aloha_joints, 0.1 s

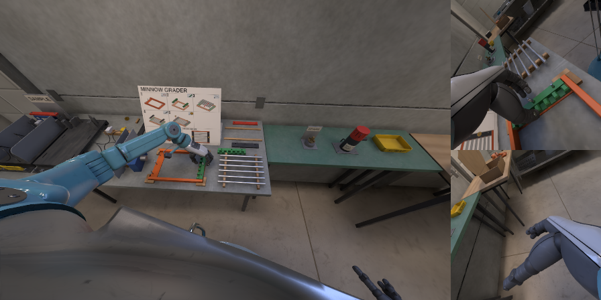R joints -30 73 -52 123 -45 -73 -136, 212 -399 922, 84 22 -49, 0 -91 -42, 96, tips 15 -12 123, 21 106 124, 4 106 125. L joints 32 42 -43 74 87 -60 -69, 445 261 894, -1 0 -100, -28 96 0, 38, tips 15 -20 124, 23 -73 125, 7 -73 125. Torso joints 461. Base. Head 18 52. Camera 98 24 1511, 58 19 -79, 32 -95 0
[0.558, 0.736, -0.759, 1.289, 1.517, -1.046, -1.201, 0.40, 0.015, -0.020, 0.124, 0.023, -0.073, 0.125, 0.007, -0.073, 0.125, -0.520, 1.271, -0.910, 2.149, -0.781, -1.273, -2.366, 1.00, 0.015, -0.012, 0.123, 0.021, 0.106, 0.124, 0.004, 0.106, 0.125, 0.461, 0.000, 0.000, 0.000, 0.323, 0.909]

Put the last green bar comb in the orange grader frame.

[0.547, 0.765, -0.747, 1.393, 1.452, -0.987, -1.021, 0.40, 0.015, -0.020, 0.124, 0.023, -0.073, 0.125, 0.007, -0.073, 0.125, -0.519, 1.271, -0.910, 2.148, -0.780, -1.272, -2.367, 1.00, 0.015, -0.012, 0.123, 0.021, 0.106, 0.124, 0.004, 0.106, 0.125, 0.461, 0.000, 0.000, 0.000, 0.321, 0.909]
